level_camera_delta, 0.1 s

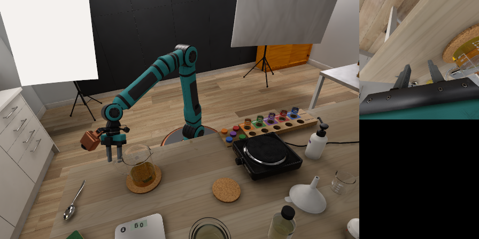R -387 653 625, -6 84 -53, 96 -9 -25, 44. Base. Camera 1603, -7 59 81, 99 12 0

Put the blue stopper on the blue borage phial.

R559499535507514495500 B500500500
